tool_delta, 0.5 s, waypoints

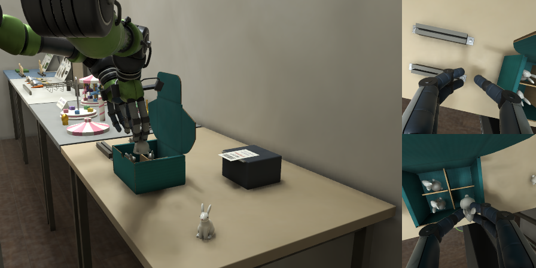R -156 246 922, 16 98 -12, 43 -17 -89, 8, tips 0 -14 145, 12 10 146, -12 11 146. L -234 277 1133, 15 97 18, 59 6 -80, 17, tips 0 18 145, 12 -16 146, -12 -16 146. Base. Camera 382, 0 25 97, 100 0 0

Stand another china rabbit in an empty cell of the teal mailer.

R496485566506499499492t500506498i500495498m500495498 L499500499500500500499t500500500i500500500m500500500 B499500500
